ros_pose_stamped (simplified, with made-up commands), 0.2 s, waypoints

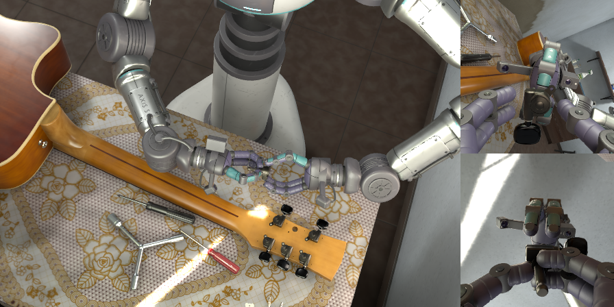R 320 131 137, -15 99 4, -81 -10 -58, 1, tips 0 -8 83, 8 6 85, -8 5 84. L 316 142 137, 29 -95 -10, -43 -23 87, 29, tips 0 20 96, 8 -20 96, -8 -20 96. Camera 668 161 929, -41 -10 -91, -37 93 6
right_pose: {position: {x: 0.3197, y: 0.1312, z: 0.1373}, orientation: {x: -0.637, y: 0.273, z: 0.378, w: 0.614}}
right_gripper: {position: 0.0013}
right_thumb: {thumb_x: 0.0000, thumb_y: -0.0076, thumb_z: 0.0834}
right_index: {index_x: 0.0076, index_y: 0.0055, index_z: 0.0849}
right_middle: {middle_x: -0.0076, middle_y: 0.0045, middle_z: 0.0841}
left_pose: {position: {x: 0.3159, y: 0.1417, z: 0.1365}, orientation: {x: 0.739, y: -0.073, z: 0.260, w: 0.617}}
left_gripper: {position: 0.0287}
left_thumb: {thumb_x: 0.0000, thumb_y: 0.0198, thumb_z: 0.0962}
left_index: {index_x: 0.0076, index_y: -0.0203, index_z: 0.0963}
left_middle: {middle_x: -0.0076, middle_y: -0.0203, middle_z: 0.0963}

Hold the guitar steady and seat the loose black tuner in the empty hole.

right_pose: {position: {x: 0.3196, y: 0.1312, z: 0.1374}, orientation: {x: -0.637, y: 0.273, z: 0.379, w: 0.614}}
right_gripper: {position: 0.0000}
right_thumb: {thumb_x: 0.0000, thumb_y: -0.0041, thumb_z: 0.0813}
right_index: {index_x: 0.0076, index_y: 0.0019, index_z: 0.0827}
right_middle: {middle_x: -0.0076, middle_y: 0.0023, middle_z: 0.0821}
left_pose: {position: {x: 0.3156, y: 0.1419, z: 0.1366}, orientation: {x: 0.739, y: -0.073, z: 0.260, w: 0.617}}
left_gripper: {position: 0.0199}
left_thumb: {thumb_x: 0.0000, thumb_y: 0.0149, thumb_z: 0.0956}
left_index: {index_x: 0.0076, index_y: -0.0165, index_z: 0.0963}
left_middle: {middle_x: -0.0076, middle_y: -0.0165, middle_z: 0.0963}
